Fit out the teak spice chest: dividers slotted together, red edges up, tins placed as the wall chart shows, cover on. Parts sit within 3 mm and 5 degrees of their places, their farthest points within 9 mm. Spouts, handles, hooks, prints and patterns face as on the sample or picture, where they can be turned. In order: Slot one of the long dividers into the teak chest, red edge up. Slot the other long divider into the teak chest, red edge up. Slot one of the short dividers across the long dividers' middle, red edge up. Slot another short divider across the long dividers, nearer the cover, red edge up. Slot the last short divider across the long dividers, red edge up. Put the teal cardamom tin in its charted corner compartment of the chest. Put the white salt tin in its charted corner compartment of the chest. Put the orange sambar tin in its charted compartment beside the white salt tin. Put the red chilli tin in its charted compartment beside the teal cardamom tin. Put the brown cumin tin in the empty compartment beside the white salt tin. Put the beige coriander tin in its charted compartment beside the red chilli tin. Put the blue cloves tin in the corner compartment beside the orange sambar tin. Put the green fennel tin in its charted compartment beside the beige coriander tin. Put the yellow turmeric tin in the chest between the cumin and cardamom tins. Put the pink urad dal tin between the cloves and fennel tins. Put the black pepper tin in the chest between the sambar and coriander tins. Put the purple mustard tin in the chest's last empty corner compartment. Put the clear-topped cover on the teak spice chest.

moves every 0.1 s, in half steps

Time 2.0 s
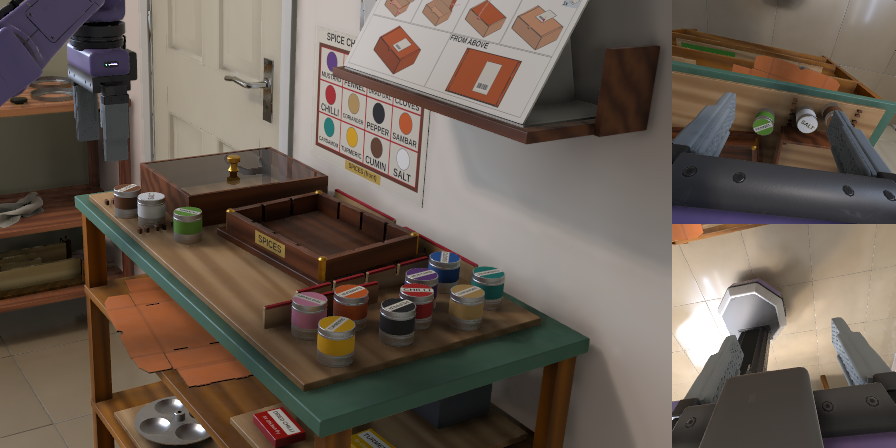C520 R423584535500600500555500416094e401558459 L400597620500600500445500584094e319522629

hold
B504500501
B514500503
B528500506
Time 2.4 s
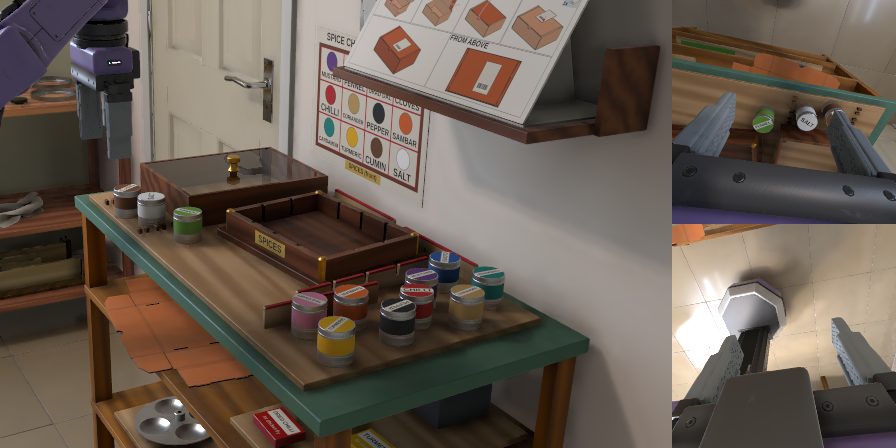C520 R425584536501600501555500416094e403558460 L402596622500600500445500584094e321522631

B541500509
B552501511
B560501513
B564501512
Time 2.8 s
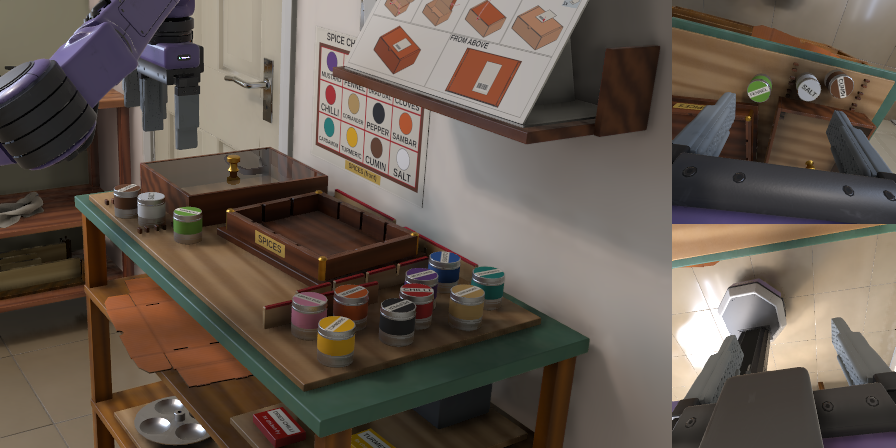C520 R445584554500600500558500418094e422558475 L419597639500600500442500582094e335522642

B564501511
B561501512
B555500511
B546500508
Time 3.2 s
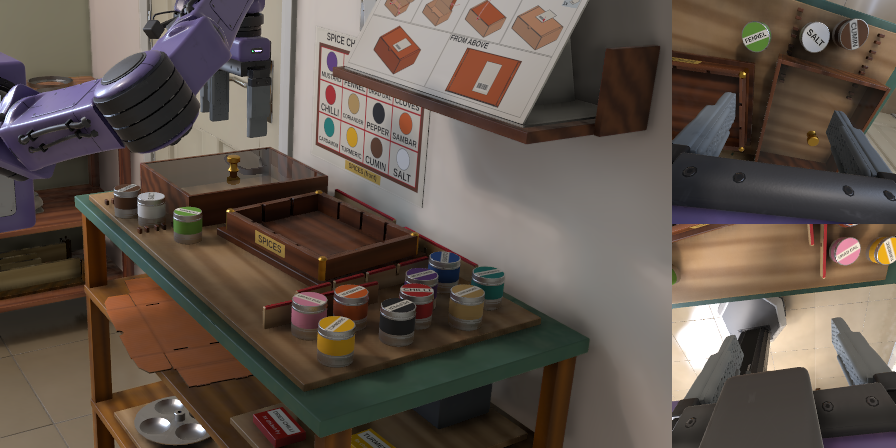C520 R465585572500600500560500420094e446558493 L437597656500600500440500580094e353522658

B534500507
B520500506
hold
hold
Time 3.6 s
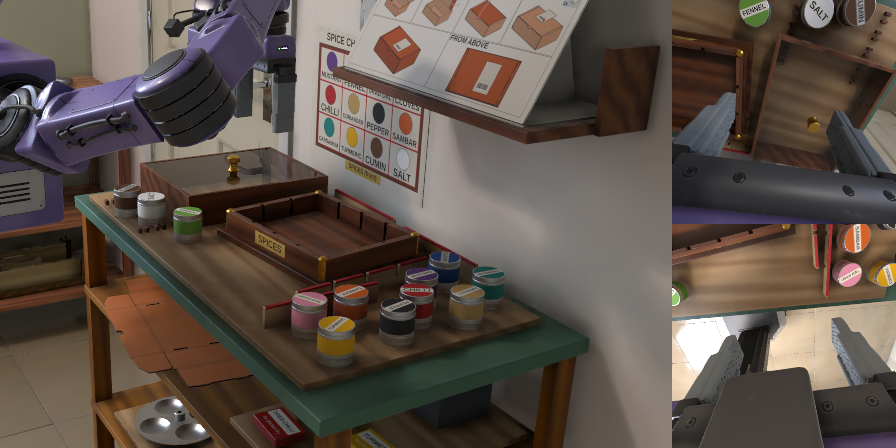C520 R471585579500600500561500421094e455558501 L441597662499600500439500579094e360522664

hold
hold
hold
hold
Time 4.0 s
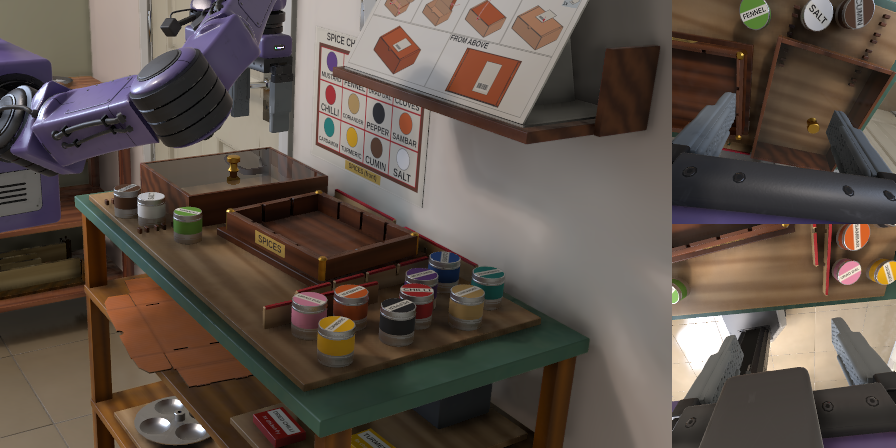C520 R470584578500600500561500421094e454558501 L441597662500600500439500579094e359522664

hold
hold
hold
hold
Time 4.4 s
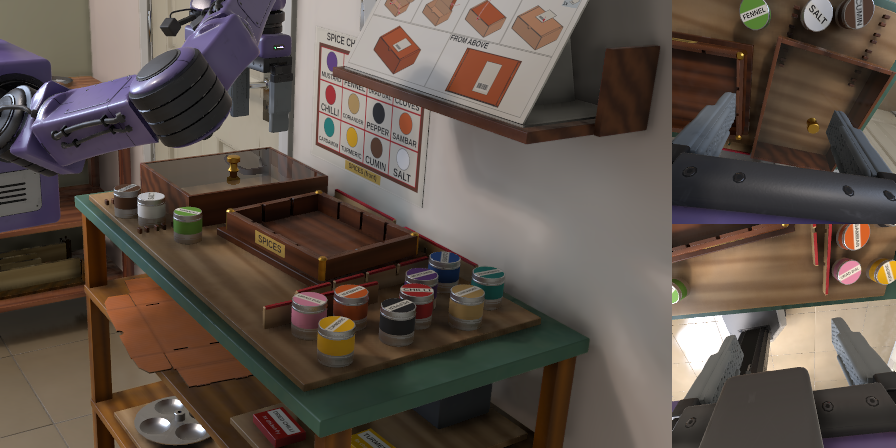C520 R470584578500600500561500421094e454558501 L441597661500600500439500579094e359522664

hold
L501508508500506500500
L503516516500514500460
L508534536500528500460
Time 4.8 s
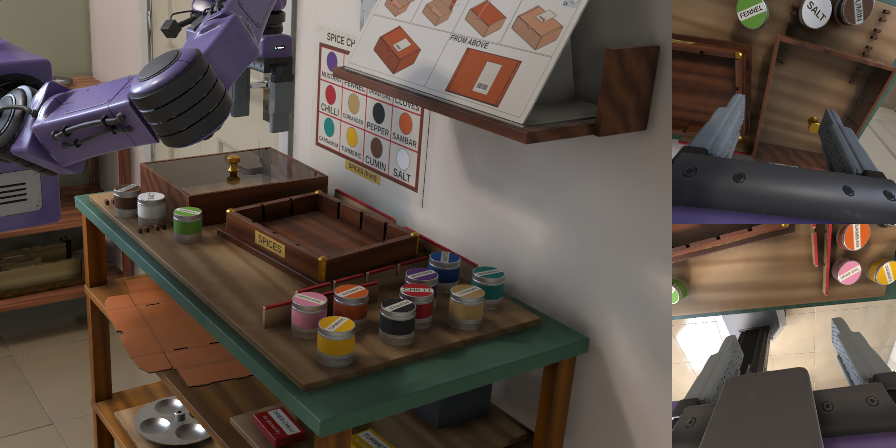C520 R470584578500600500561500421094e454558501 L441598663500600500442500581061e360523665

L512552556500542500465
L519574579500558500500
L524590597500570500500
L525600607500578500500
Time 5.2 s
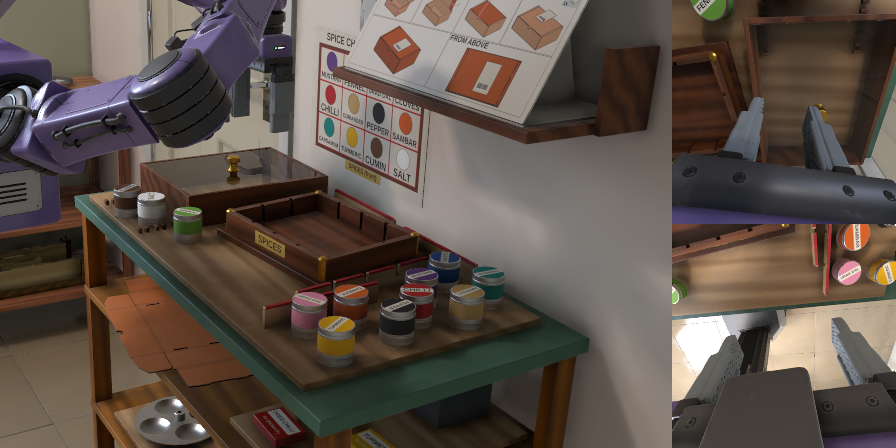C520 R470584578500600500561500421094e454558501 L444609674499600500469500595042e363529673

L526602611499582498500
L522596602501576497500
L519584590502566499500e519580557
L514562569502550499500
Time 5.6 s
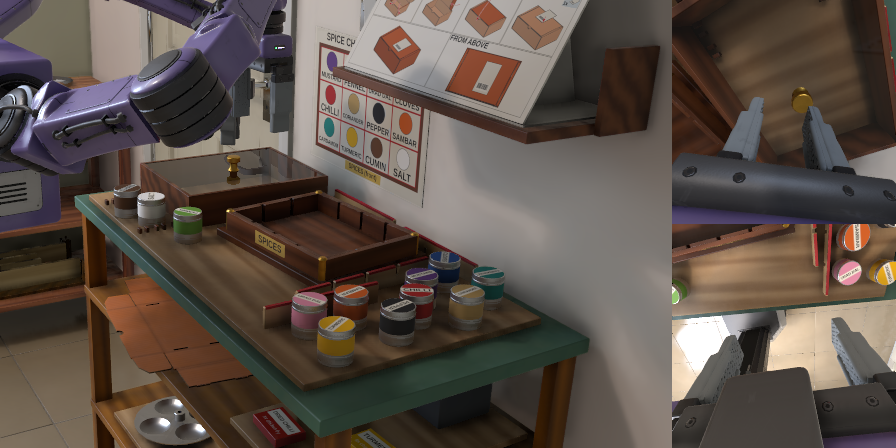C520 R470584578500600500561500421094e454558501 L448624690500600499509501600042e368542683

L510542546502534499500
L505524526502520499500
hold
hold
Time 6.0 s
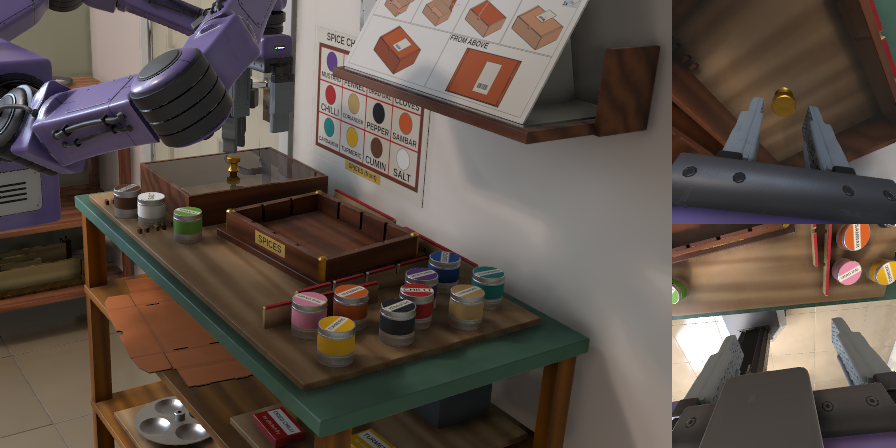C520 R470584578500600500561500421094e454558501 L449628694500600500520500598042e369548687

hold
hold
L500512500
L500526500499500498500
L499542498
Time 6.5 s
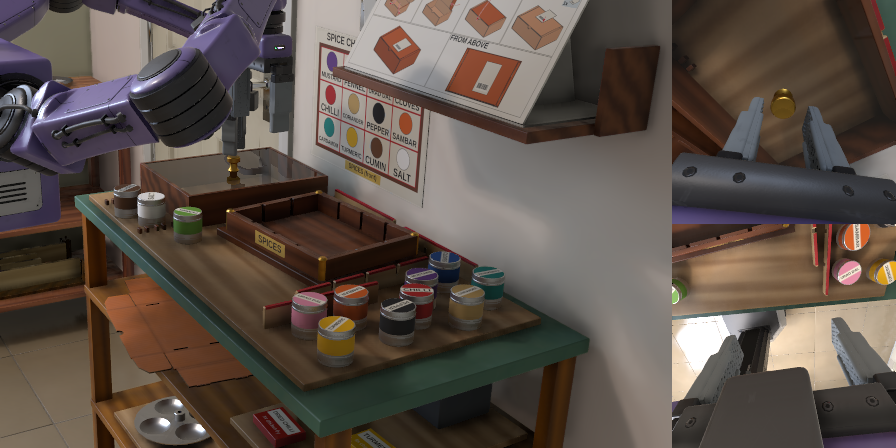C520 R470584578500600500561500421094e454558501 L449630694500600500521500598042e369549687

L500550500
L500544500
L500534500
L500520500
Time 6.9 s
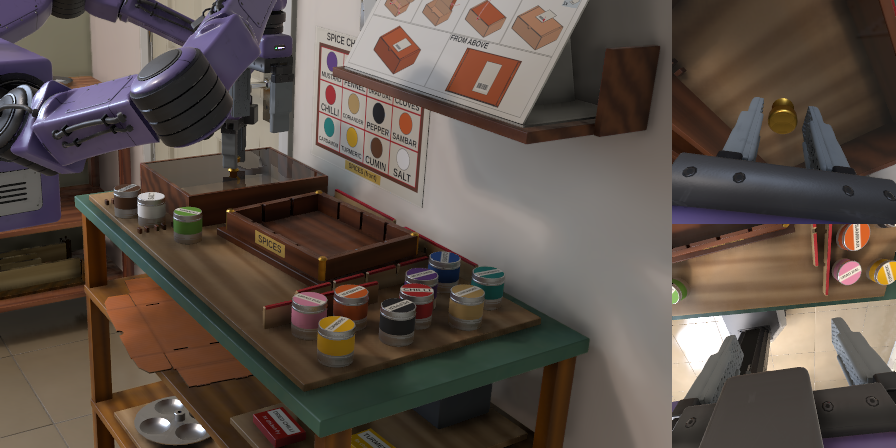C520 R470584578500600500561500421094e454558501 L449636694500600500521500598042e370551688

hold
hold
hold
L500500500500500500473
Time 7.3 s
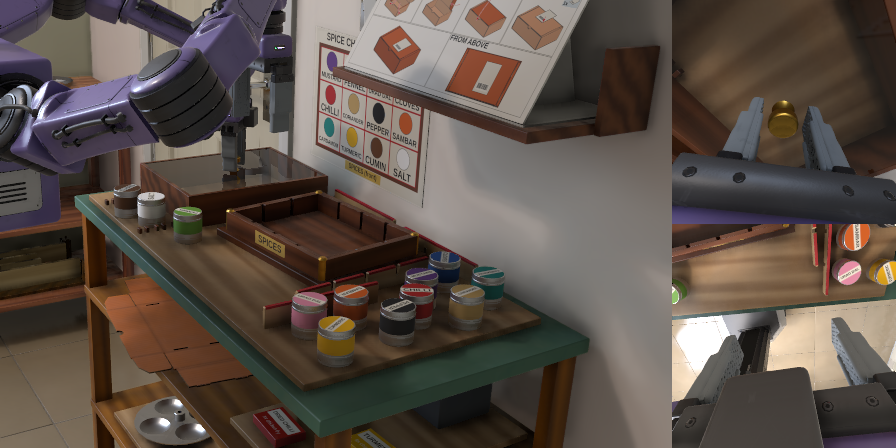C520 R470584578500600500561500421094e454558501 L449637694501600500521500598039e371552688

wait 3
L500498500
L500490500
L501482497
L505470491
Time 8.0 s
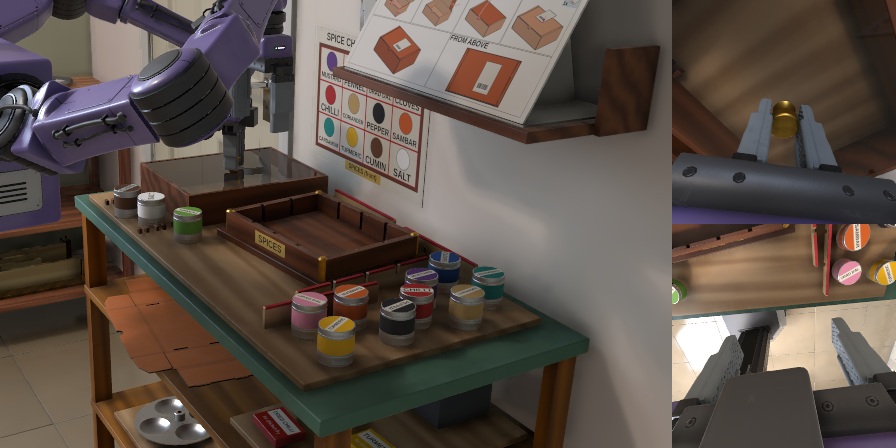C520 R470584578500600500561500421094e454558501 L449637694500600500521500598027e370551688

L509464485
L510470482
L509480485500502500500
hold
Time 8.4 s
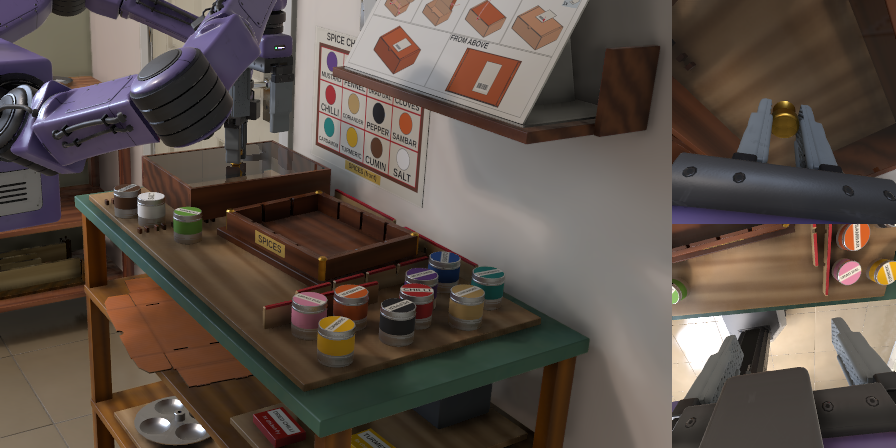C520 R470584578500600500561500421094e454558501 L450633692500600500521500598027e371550686

hold
hold
hold
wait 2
L499502498
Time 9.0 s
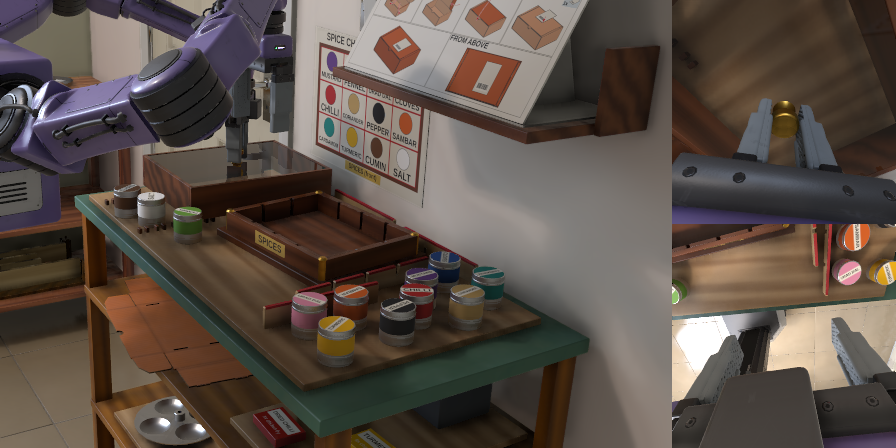C520 R470584578500600500561500421094e454558501 L451632692500600500521500598027e371550686

L498510496502498499500
L498518496
L498522496
L499518498
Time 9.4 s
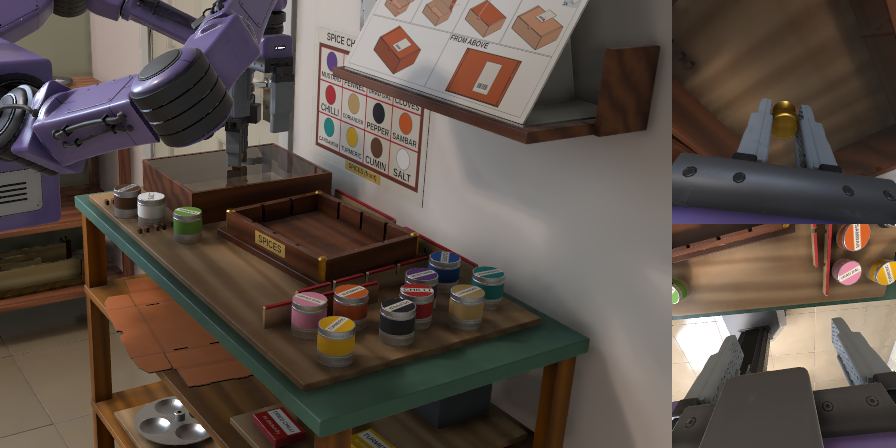C520 R470584578500600500561500421094e454558501 L451635691501600500521500598027e372550686

L499514498
hold
hold
hold
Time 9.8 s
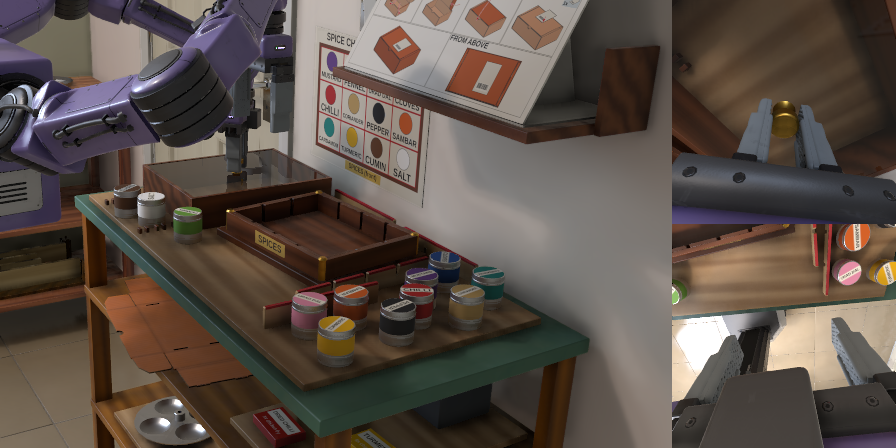C520 R470584578500600500561500421094e454558501 L451637691500600500521500598027e372551686

hold
hold
L499500498500500500511
hold
hold
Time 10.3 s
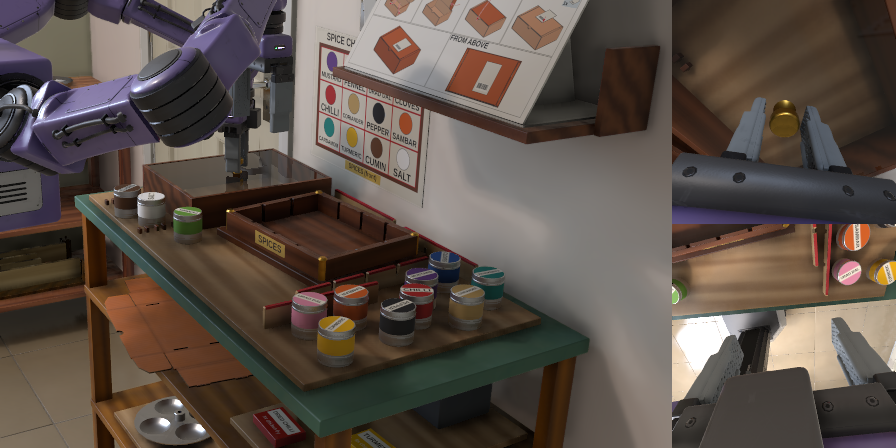C520 R470584578500600500561500421094e454558501 L451637691501600500521500598038e372551686

hold
L501500502
L500490500
L498476501
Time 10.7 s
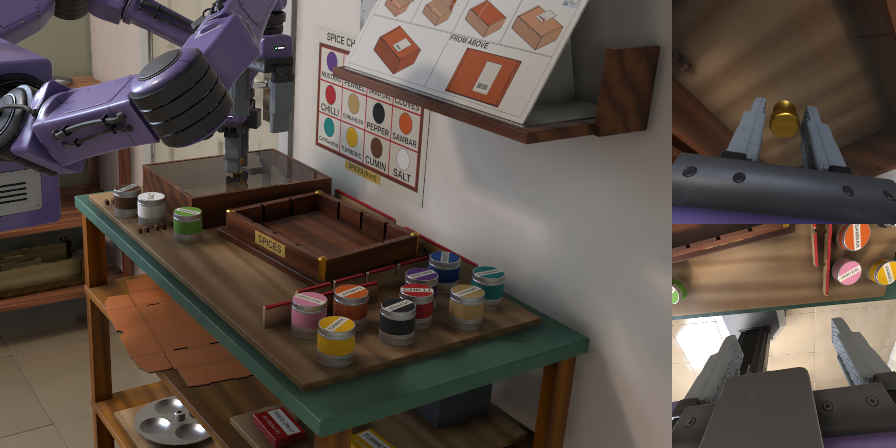C520 R470584578500600500561500421094e454558501 L451637691500600500521500598038e372551686

L496454502502498499500e486482502
L493442508501494497500
L481446522504484494500
L466460542506468489478
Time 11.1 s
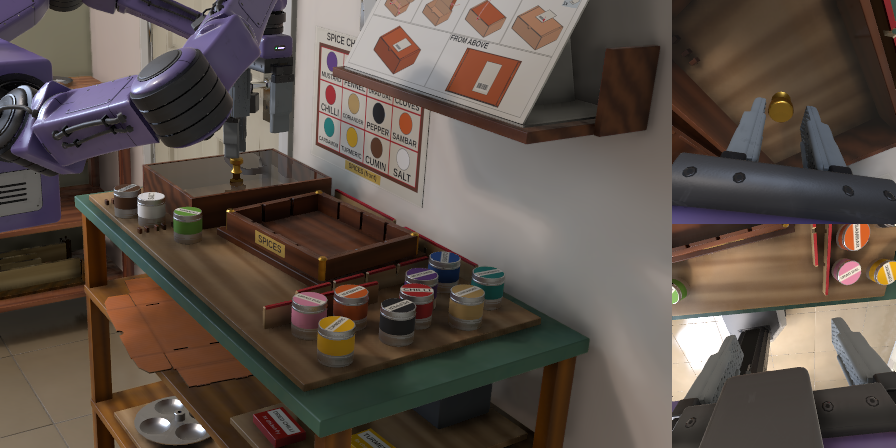C520 R470584578500600500561500421094e454558501 L449629693502600501516498599035e369548686

L443478568509448481500
L424490589508430474500
L409498605507418468500
L407506608506414464500e396450519
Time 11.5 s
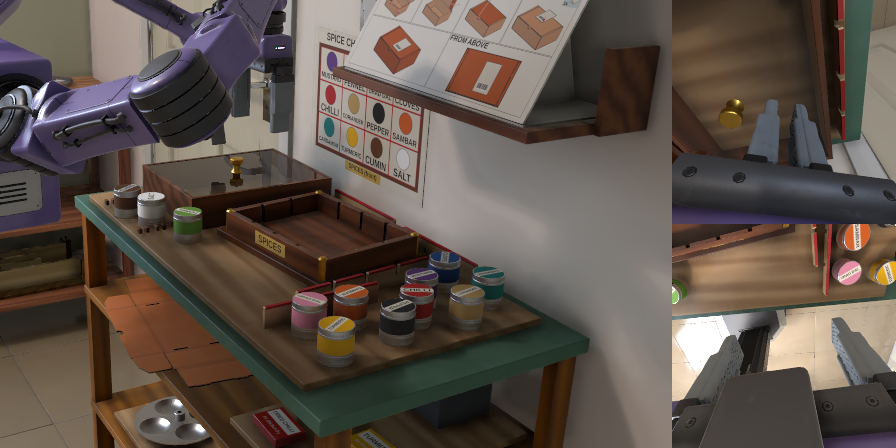C520 R470584578500600500561500421094e454558501 L438627707514599509479494598016e357539689

L415520598502422466500
L430538578500436471500
L453558552500458480500
L473568532499474489500
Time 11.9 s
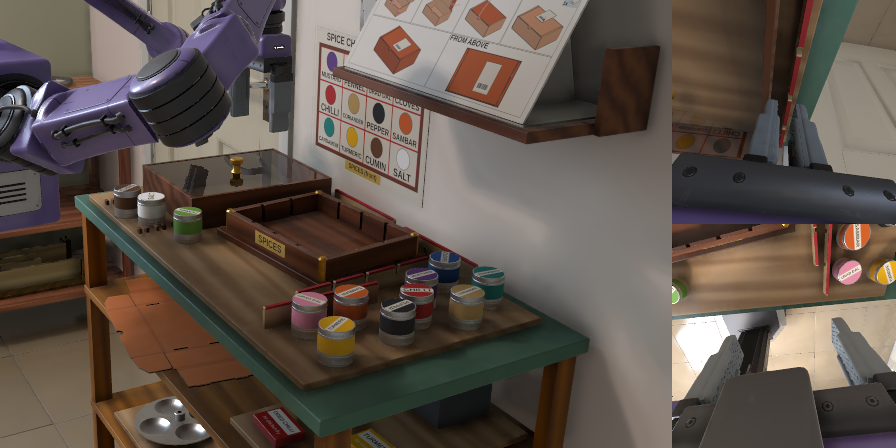C520 R470584578500600500561500421094e454558501 L428633719525595516448499585016e346535692

L488562517
L494546507
L496526502
L498512501
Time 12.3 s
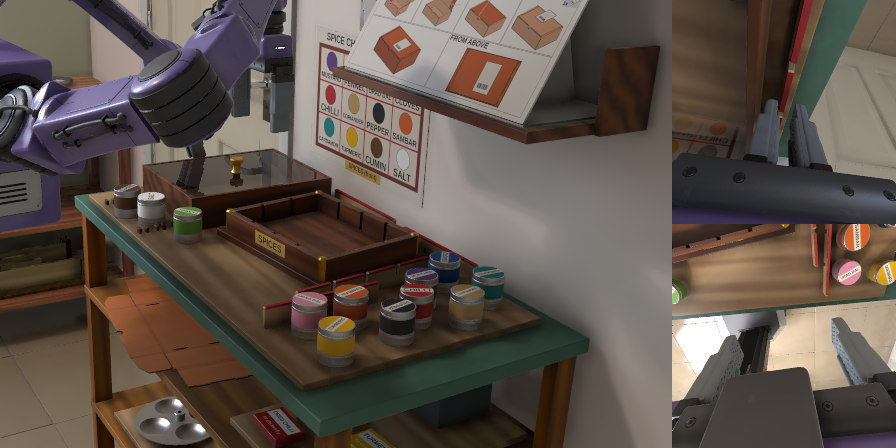C520 R470584578500600500561500421094e454558501 L427640720525595517445500583016e348537692

hold
hold
hold
L501512497
L500524496501500497500
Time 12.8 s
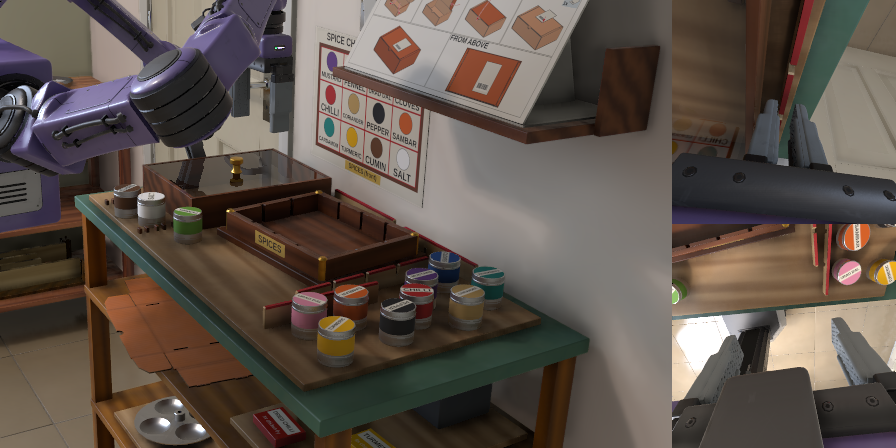C520 R470584578500600500561500421094e454558501 L427641720525595517445500583016e349537692

L498538496
L499544498e517518508
L499542498
L500532500
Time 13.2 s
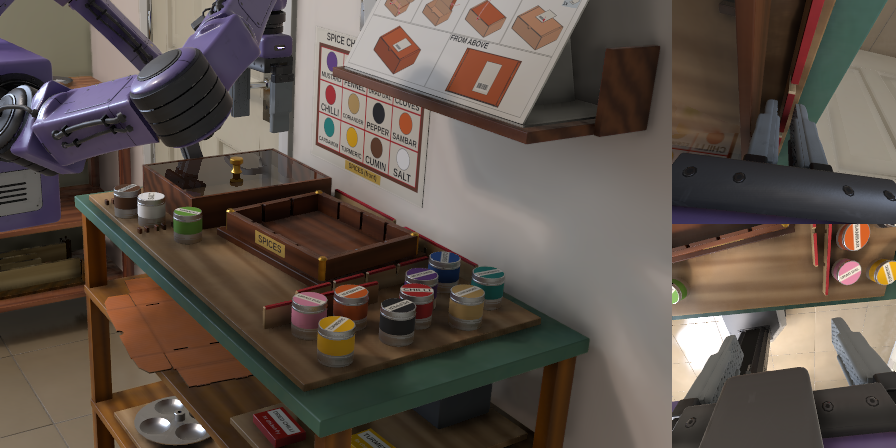C520 R470584578500600500561500421094e454558501 L427648719526595517445500583016e351539693

L500518500
L498508501500500500484
hold
hold
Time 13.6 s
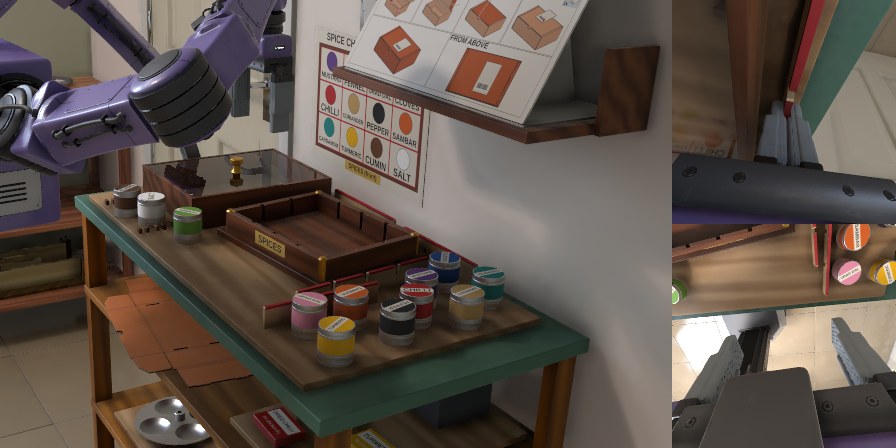C520 R470584578500600500561500421094e454558501 L426649720526595517445500583005e352540693

hold
L500498500
L500488500
L500470500
L501438497
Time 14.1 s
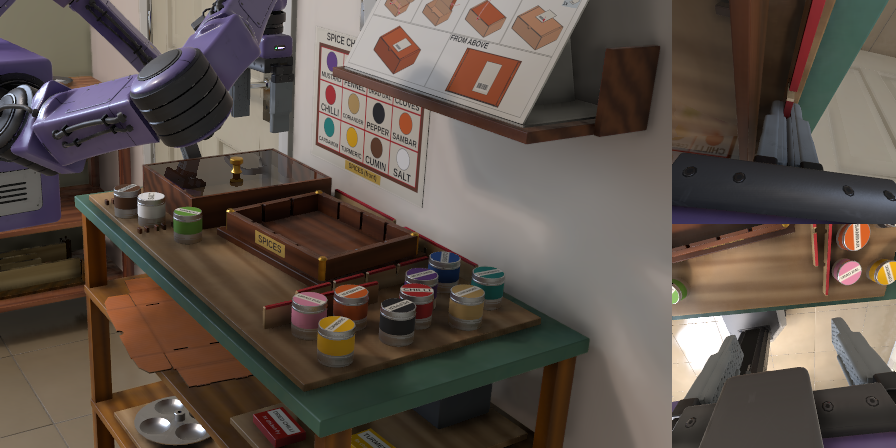C520 R470584578500600500561500421094e454558501 L426647720526595517445500583005e352540693

L504408494500502500500
L512386477500510500500
L524380456500522500500e455466488
L541398426500536500500e471478489
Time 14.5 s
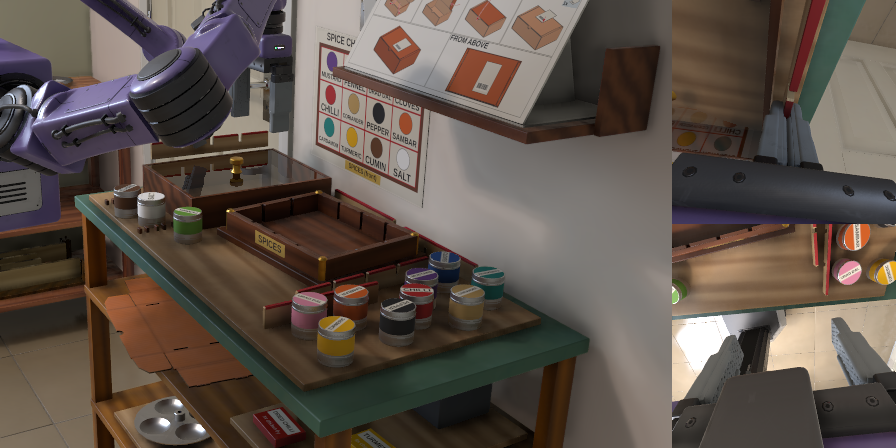C520 R470584578500600500561500421094e454558501 L429630716528595516450500587005e345534691

L558424401500548500500e495492494
L571456382500558500500
L581480369500564500500
L585492363500568500500
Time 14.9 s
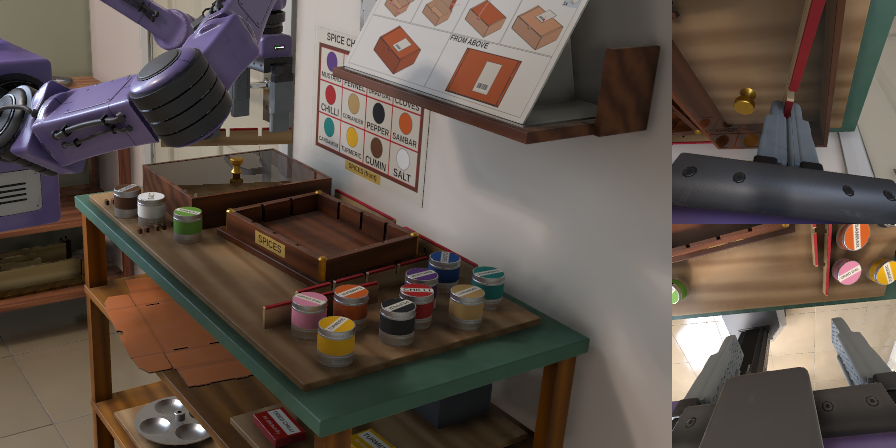C520 R470584578500600500561500421094e454558501 L439623698530595507478500598005e346533690

L588498359498570501500
L590498360500570500500e574540493
L592500359497570499500
L594500358499570498500
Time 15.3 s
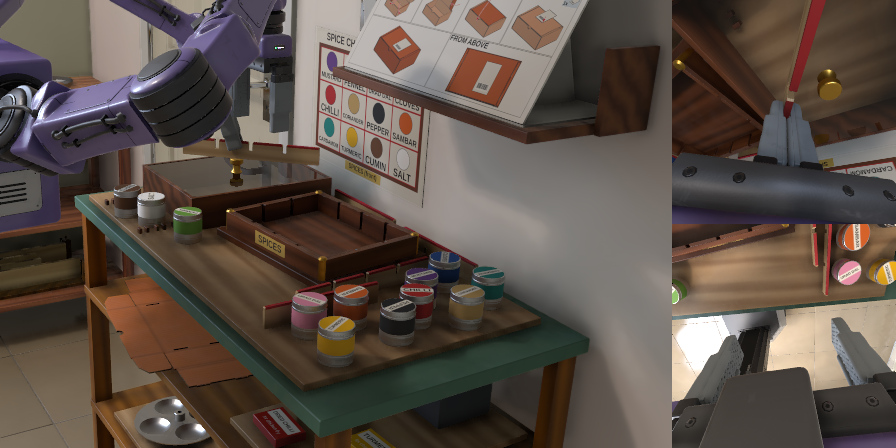C520 R470584578500600500561500421094e454558501 L453623676530595495516500599005e358538688

L596500358499568498500
L597500357499568498500
L599502356499568498500
L598514359499568498500e605584432
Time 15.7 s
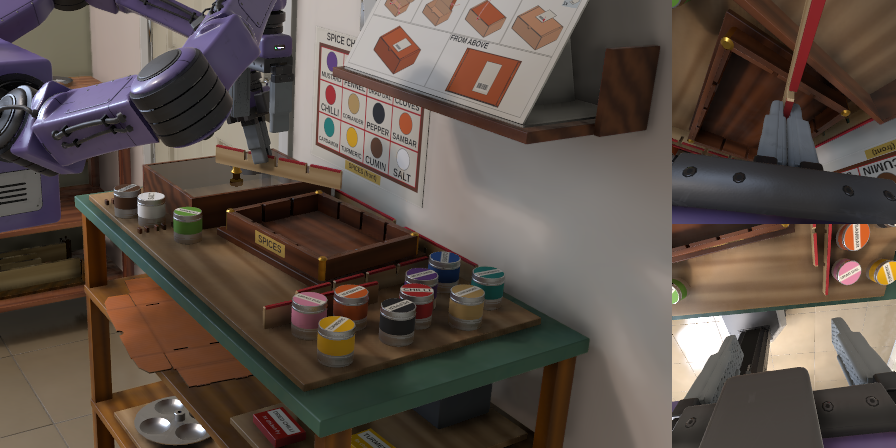C520 R470584578500600500561500421094e454558501 L468623654526595485551500586005e373547682

L594528365499564498500e604596420
L580550382499556498500
L566564404499544498500
L544562436499530498500
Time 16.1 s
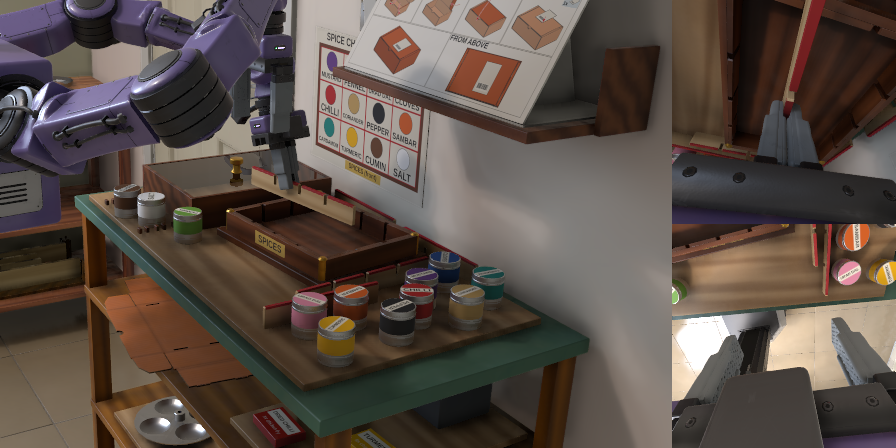C520 R470584578500600500561500421094e454558501 L481630636520595477574501567005e388561669

L526550462
L512530483502508499500
hold
hold
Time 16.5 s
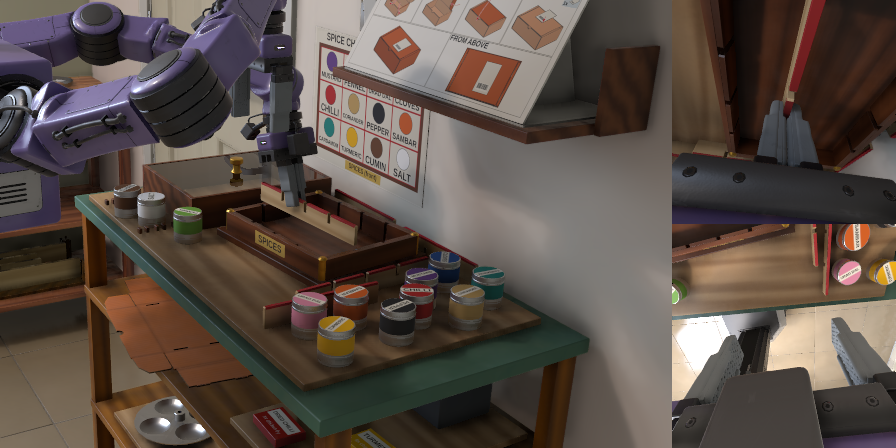C520 R470584578500600500561500421094e454558501 L483635633519595476577500563005e392568664

L500502500500500500500
hold
hold
L501500502499500498500
L500502500497500497500
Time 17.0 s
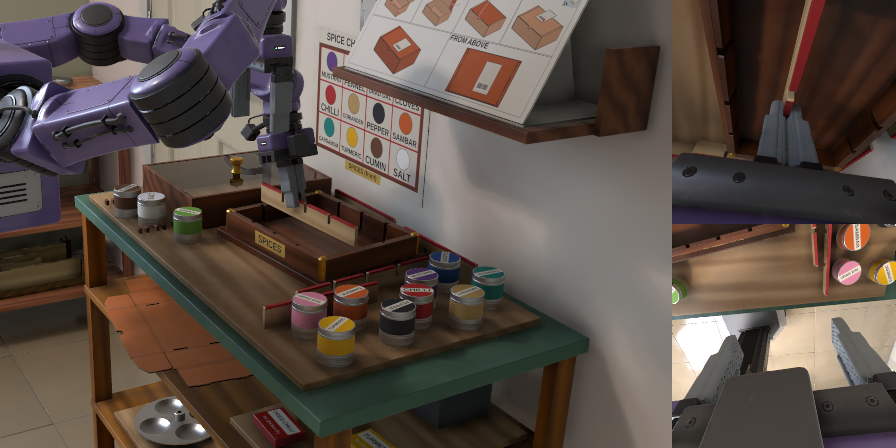C520 R470584578500600500561500421094e454558501 L483635633520595476577500563005e392568663

L500504500
L500508500
L500510500
L500512500
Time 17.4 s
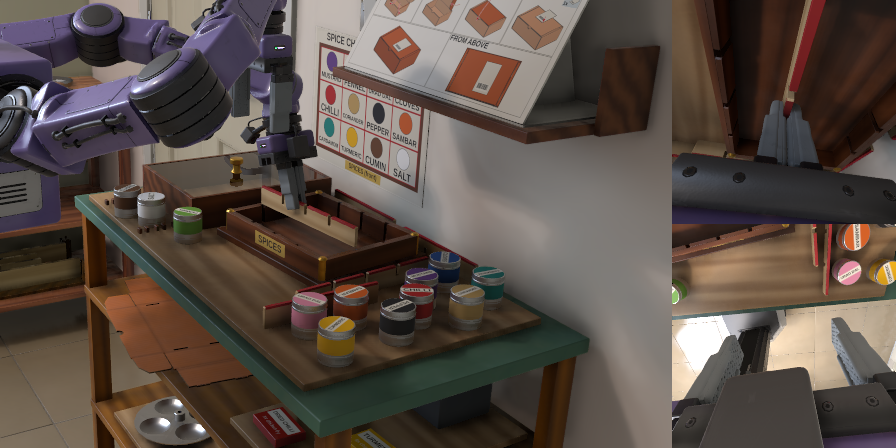C520 R470584578500600500561500421094e454558501 L483637633520595475578500563005e392569664

L499516498
L499522498
L498530501
L499536503
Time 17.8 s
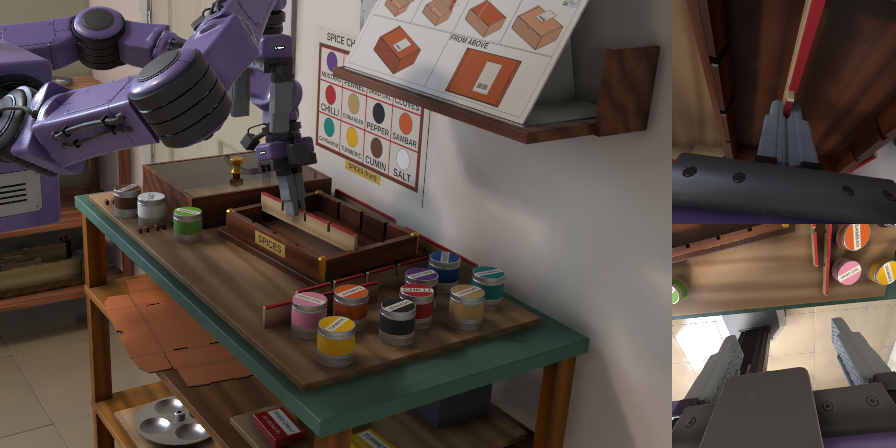C520 R470584578500600500561500421094e454558501 L483640632520595475577500563005e392570664

L501536502
L500534500
L500526500
L500518500
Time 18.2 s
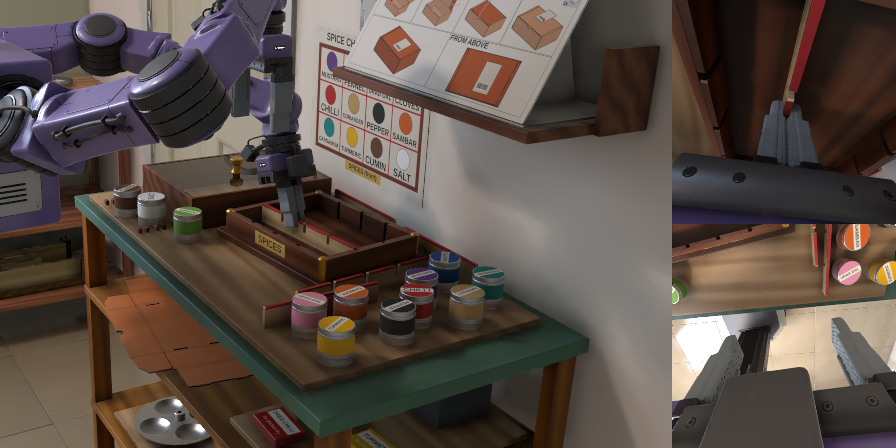C520 R470584578500600500561500421094e454558501 L483645632520595475578500563005e392573664

hold
hold
L498502501
hold
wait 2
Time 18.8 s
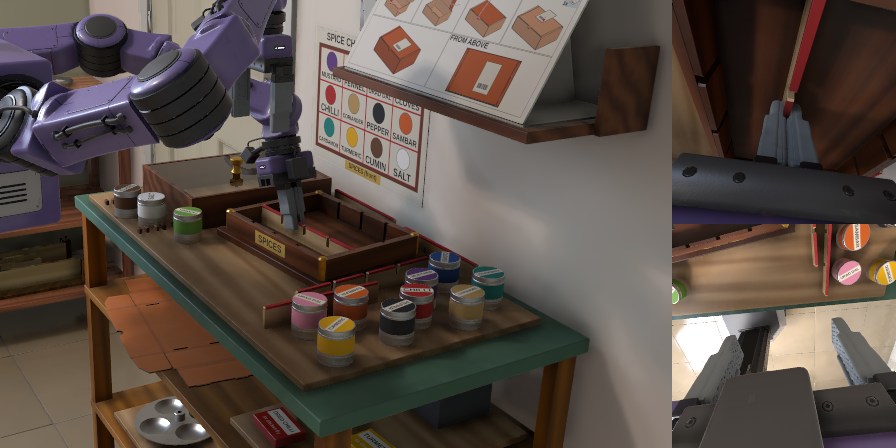C520 R470584578500600500561500421094e454558501 L483646633520595475578500563005e392573664

L500502500500500500513
hold
hold
hold
R500500500500498500500 L500498500
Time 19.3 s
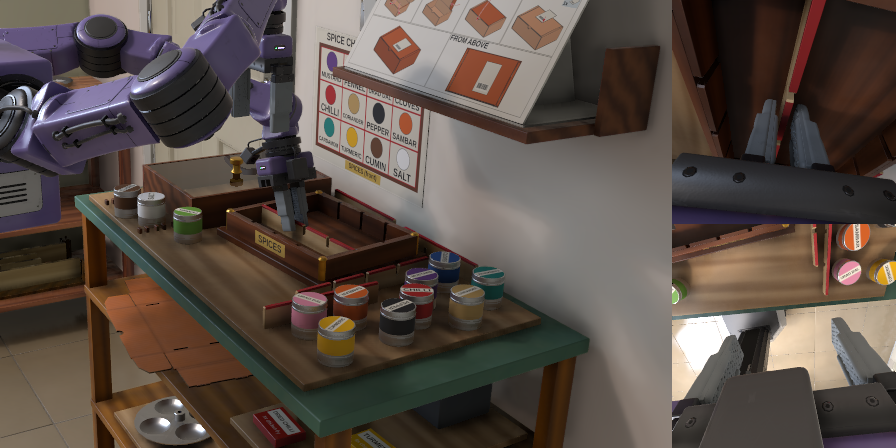C520 R470584578500600500561500421094e454558501 L483646633520595475578500563018e393573663

R503504501501490497500 L500488500
R510512502503478497460 L499474503
R520524504504456494460 L494448507
R530538504506432489460 L486430513
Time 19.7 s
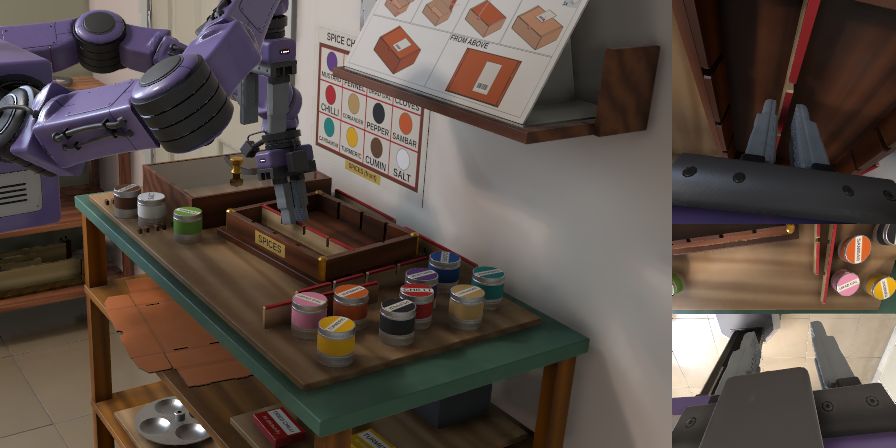C520 R472587578502600502572500430054e455560500 L483642633520595475577500563018e392572664

R542552505505404482467 L468428530503498501500e470442545
R552562507505384478500 L448438550505498502500e456436562
R559568508503372472500 L423454577510498502500e438430581
R561570509499368470500 L403468597512498503500e422428588
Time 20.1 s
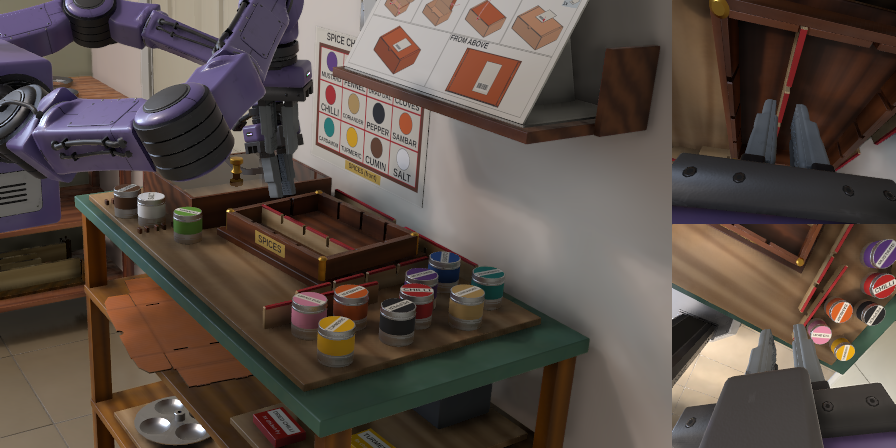C520 R480596579510599508598491483021e455567498 L475632641520596479577498564018e386562672

R561572509497366464500 L388478610513498505500e408432592
R561572509493366461500 L379482616513498505500
R561572509490366458500 L374484619513498505500
R561572509485366456500 L373484622515496504500
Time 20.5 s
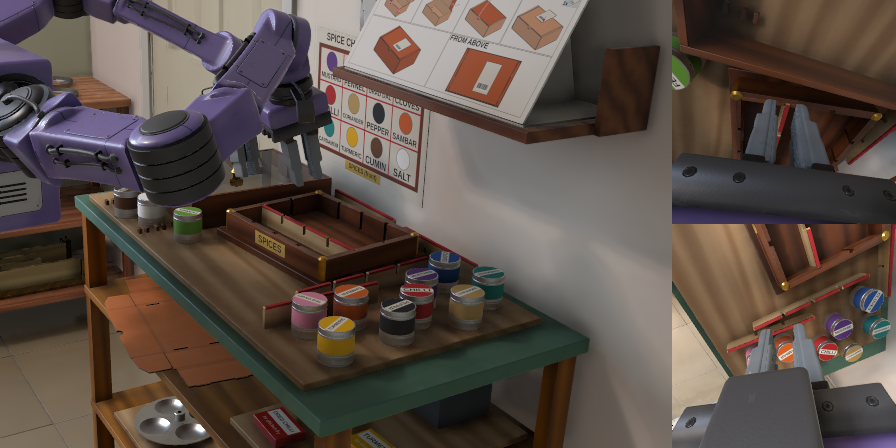C520 R490607581521596516582474551021e454574495 L457629659519597486576494565018e371551686

R561572509481368454500 L373484622516496506500e384458564
R561574509478368451500 L373484622516496506500
R562574507474372448500 L375484621514498507500
R563574509473374446500 L375484621514498507500
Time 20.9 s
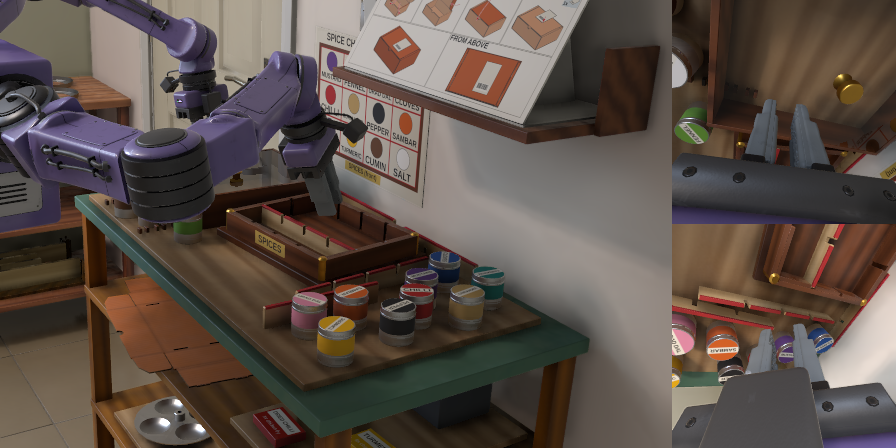C520 R499619582531592523521469593021e452578492 L438626678518598494575490566018e353545696

R561574508469378446500 L375486621514498507500e373492540
R559574508468384444500 L373486622516496506500e371500535
R550578508471398450500 L375486621516496506500e369510531
R540582506474418457500 L374486623516496506500
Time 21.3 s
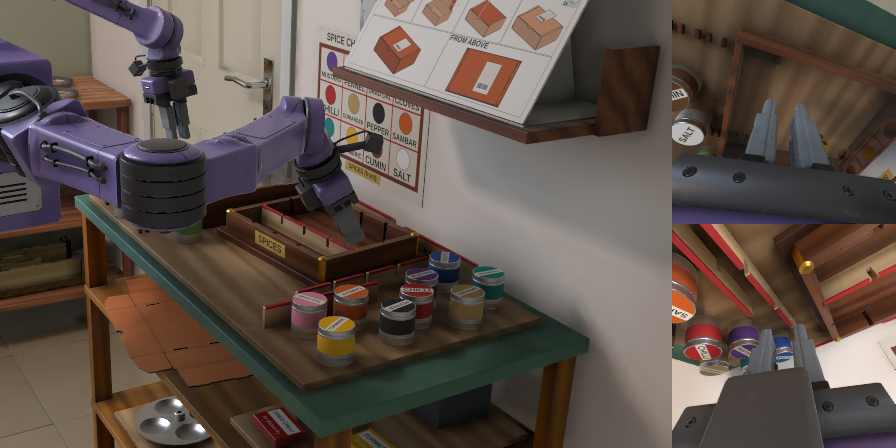C520 R508631583540586530457488590021e451581491 L419624697516599502574487566018e333544702

R528572503481444469500 L376484623516496506500
R516556501488466479500 L376484623516498506500
R507536501 L375486621515498504500e375550506
R503518501498492496500 L376486618513498505500e380562502
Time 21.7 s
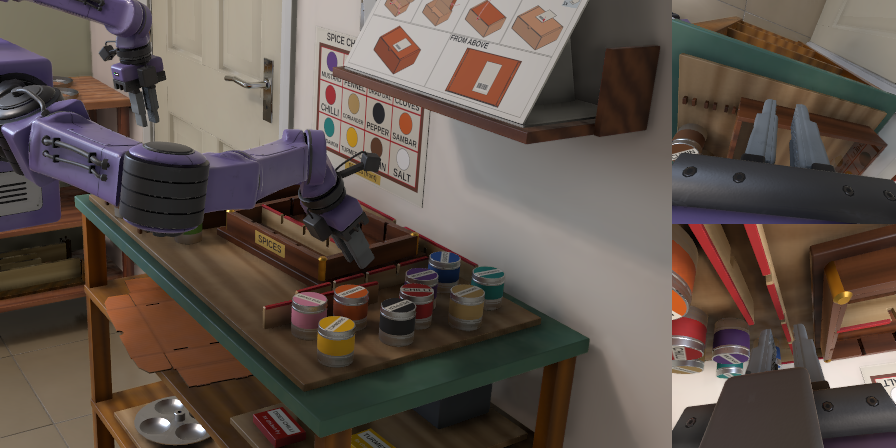C520 R511640584543584533440500580021e451582491 L400621715514598510573483566018e313548704

L385488609513496505500e394568500
L401490596511496506500e415564497
R502500499500500500500 L425494572509498505500e439556497
L448496550506498504500e460546499
